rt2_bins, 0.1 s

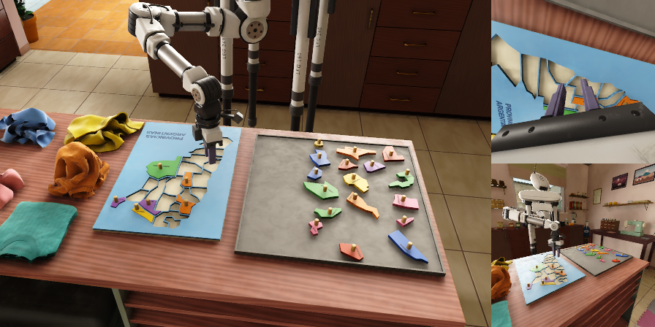R 681 70 849, 0 -1 -100, 70 71 0, 28. Base. Camera 1524 566 1631, -70 -32 -64, -41 91 1

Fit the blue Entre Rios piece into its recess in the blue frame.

0 120 148 128 129 127 127 190 128 128 128
